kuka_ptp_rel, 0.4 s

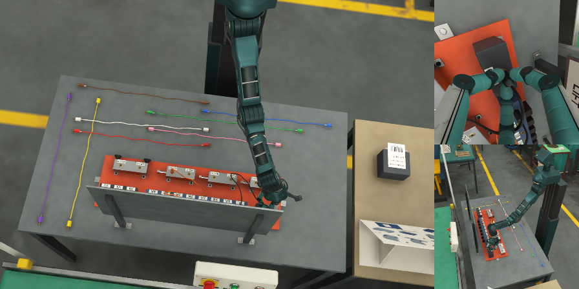R joints -15 41 59 26 -99 64, 615 172 102, 35 -7 -93, 61 -74 29, 11, tips 0 -12 153, 12 7 153, -13 7 153. Torso joints 775. Base. Camera 1125 -113 1927, -39 3 -92, -6 100 6

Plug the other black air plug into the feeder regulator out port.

PTP_REL {A1 0.39, A2 1.15, A3 -2.69, A4 0.85, A5 0.38, A6 -0.50}
GRIP(21.8)
SET_thumb({thumb_x 0.0, thumb_y 14.7, thumb_z -11.5})
SET_index({index_x -17.8, index_y -10.5, index_z -17.2})
SET_middle({middle_x 17.8, middle_y -9.5, middle_z -17.3})
